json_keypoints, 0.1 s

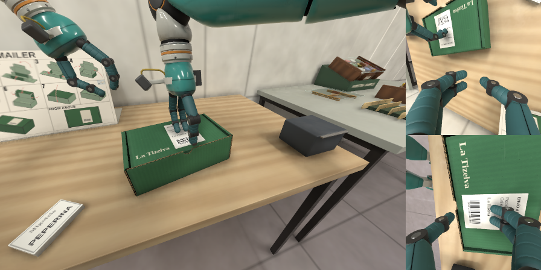R 473 40 104, -15 -6 -99, 89 44 -16, 64, tips 0 -43 145, 12 38 146, -12 37 146. L 556 250 189, 12 -42 -90, -26 86 -43, 22, tips 0 20 145, 12 -19 147, -12 -19 146. Base. Head 0 33. Camera 196 0 274, 84 0 -54, 0 -100 0
{"right": {"points": [491.3, 46.8, 222.2, 436.4, 21.3, 110.5, 510.6, 57.8, 97.1], "thumb": [0.0, -43.1, 145.1], "index": [11.5, 38.3, 145.7], "middle": [-11.5, 37.2, 145.7]}, "left": {"points": [541.9, 299.6, 297.0, 550.3, 267.8, 179.7, 561.2, 231.4, 197.9], "thumb": [0.0, 20.3, 145.1], "index": [11.5, -19.3, 146.7], "middle": [-11.5, -18.7, 146.4]}, "base": [0.0, 0.0, 0.000], "head": [0.000, 0.577]}

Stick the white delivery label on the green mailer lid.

{"right": {"points": [490.2, 45.1, 218.1, 432.5, 18.4, 107.2, 510.2, 56.7, 92.4], "thumb": [0.0, -38.1, 145.1], "index": [11.5, 45.7, 146.4], "middle": [-11.5, 46.3, 146.5]}, "left": {"points": [542.8, 299.8, 295.8, 551.1, 268.1, 178.4, 562.0, 231.6, 196.7], "index": [11.5, -19.4, 146.6], "middle": [-11.5, -18.6, 146.4]}, "base": [0.2, 0.0, 0.000]}
